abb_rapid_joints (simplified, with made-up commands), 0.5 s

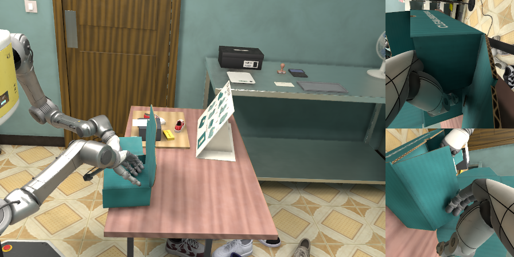R joints 22 44 -40 124 45 -51 -49, 592 -131 148, 66 6 -75, -9 100 0, 58, tips 12 13 134, 25 85 135, 6 89 135, -11 89 131. L joints 2 27 -36 116 23 -40 -63, 552 119 32, 77 1 -64, -2 100 -1, 0, tips 18 -45 133, 24 -58 136, 7 -57 134, -10 -54 130. Torso joints 809. Base. Camera 666 -1244 922, 9 89 -45, 99 -6 8
T_ROB_R: MoveAbsJ [22.4,44.4,-39.5,123.8,44.5,-51.0,-49.3], v10, fine, tool0;
T_ROB_R: g_MoveTo 57.9;
T_ROB_R: Set_thumb [12.4,12.9,134.1];
T_ROB_R: Set_index [24.6,85.2,135.3];
T_ROB_R: Set_middle [6.4,88.9,135.3];
T_ROB_R: Set_ring [-11.0,89.0,131.3];
T_ROB_L: MoveAbsJ [1.8,27.0,-36.2,115.6,22.5,-39.8,-63.0], v10, fine, tool0;
T_ROB_L: g_MoveTo 0.0;
T_ROB_L: Set_thumb [17.8,-45.2,132.5];
T_ROB_L: Set_index [24.3,-58.5,136.2];
T_ROB_L: Set_middle [6.6,-56.5,133.5];
T_ROB_L: Set_ring [-10.5,-54.1,129.7];
Set_torso [808.9];
Set_base [0.0,0.0,0.0];

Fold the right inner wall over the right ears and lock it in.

T_ROB_R: MoveAbsJ [19.8,37.5,-44.6,116.1,37.4,-45.8,-51.8], v200, fine, tool0;
T_ROB_R: g_MoveTo 58.7;
T_ROB_R: Set_thumb [12.0,13.2,134.0];
T_ROB_R: Set_index [25.3,87.7,135.2];
T_ROB_R: Set_middle [6.4,88.3,135.3];
T_ROB_R: Set_ring [-11.0,87.4,131.3];
T_ROB_L: MoveAbsJ [1.3,26.7,-36.4,114.7,22.1,-38.1,-64.0], v10, fine, tool0;
T_ROB_L: Set_thumb [18.8,-83.0,110.5];
T_ROB_L: Set_index [20.1,-33.9,123.9];
T_ROB_L: Set_middle [5.5,-45.8,127.8];
T_ROB_L: Set_ring [-10.7,-44.5,124.0];
Set_base [0.1,0.0,0.0];
